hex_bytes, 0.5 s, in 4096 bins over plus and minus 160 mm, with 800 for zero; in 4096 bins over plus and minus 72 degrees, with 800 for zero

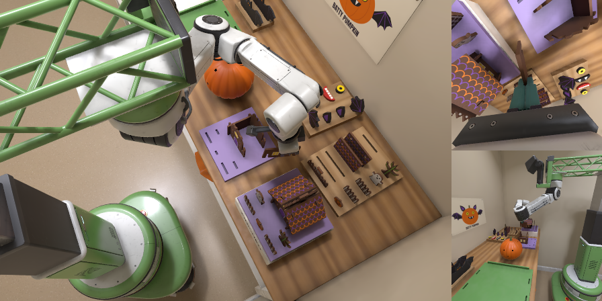R 178 879 356, 21 98 3, -9 -1 100, 5. Base. Camera 1076, 0 93 37, 100 0 0

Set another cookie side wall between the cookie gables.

AF5BB68477A07BC5F2F79800800800
